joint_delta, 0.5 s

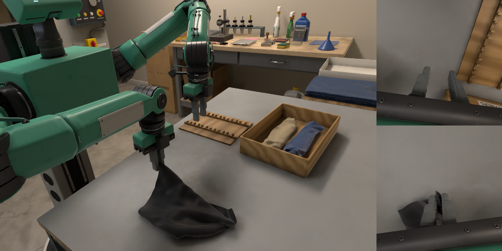R joints 100 25 -97 118 -83 84 -74, 450 -36 74, 0 -1 -100, 25 97 -1, 10. L joints 131 41 -124 120 114 -72 60, 480 184 142, 0 -1 -100, 11 99 -1, 33. Torso joints 501. Base. Camera 830 -488 514, -45 76 -48, 87 48 -6

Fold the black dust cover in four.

R521560520534528523451496 L493483506497501506513500 B500500500
